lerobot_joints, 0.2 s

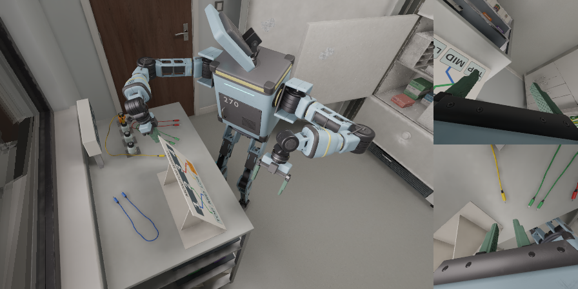R joints 110 49 -96 91 -67 86 94, 479 -247 150, -19 28 -94, -81 -58 -1, 32. L joints 119 75 -96 127 -102 78 -126, 441 339 199, 42 -1 -91, 1 100 -1, 110. Torso joints 487. Base. Camera 1050 454 1031, -59 -36 -73, -56 83 5
{"right_j1.pos": 109.8, "right_j2.pos": 49.4, "right_j3.pos": -96.0, "right_j4.pos": 90.7, "right_j5.pos": -66.8, "right_j6.pos": 85.6, "right_j7.pos": 94.3, "right_grip.pos": 29, "left_j1.pos": 119.0, "left_j2.pos": 74.8, "left_j3.pos": -96.0, "left_j4.pos": 127.1, "left_j5.pos": -102.0, "left_j6.pos": 78.4, "left_j7.pos": -126.5, "left_grip.pos": 100, "t1.pos": 486.7, "forward.pos": 0.0, "left.pos": 0.0, "turn_left.pos": 0.0}

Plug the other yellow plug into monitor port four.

{"right_j1.pos": 105.6, "right_j2.pos": 49.5, "right_j3.pos": -97.0, "right_j4.pos": 90.6, "right_j5.pos": -69.4, "right_j6.pos": 81.4, "right_j7.pos": 93.0, "right_grip.pos": 29, "left_j1.pos": 119.0, "left_j2.pos": 74.8, "left_j3.pos": -96.0, "left_j4.pos": 127.1, "left_j5.pos": -102.0, "left_j6.pos": 78.4, "left_j7.pos": -126.5, "left_grip.pos": 100, "t1.pos": 486.7, "forward.pos": 0.0, "left.pos": 0.0, "turn_left.pos": 0.0}
